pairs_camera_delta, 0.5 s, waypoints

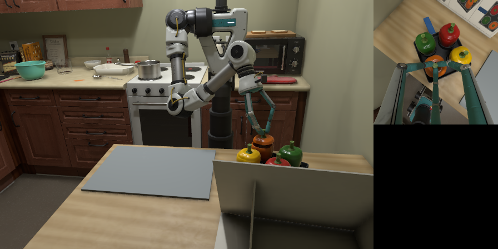R 267 25 954, 26 96 -5, -96 26 12, 9, tips 0 -13 198, 9 5 199, -9 5 198. Base. Camera 544, -4 -91 -40

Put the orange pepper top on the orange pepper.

position x=+0 y=+14 z=+6 rotation rx=+0.7 ry=-0.1 rz=+0.2 grip=+3 thumb thumb_x=+0 thumb_y=-2 thumb_z=+0 index index_x=+1 index_y=+0 index_z=+0 middle middle_x=-1 middle_y=+1 middle_z=+0 | base forward=+0 left=+0 turn_left=+0.0
